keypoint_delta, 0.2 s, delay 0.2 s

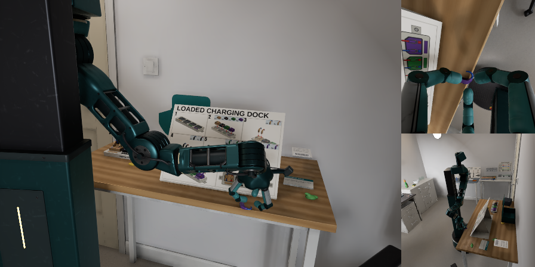R 168 413 737, 5 94 35, -46 33 -82, 26, tips 0 -21 137, 18 11 137, -19 11 137. Base. Camera 446, 1 27 96, 100 -3 0

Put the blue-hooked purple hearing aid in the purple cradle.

R495527472495460553461468575t500500499i500500500m500500500 B500500500
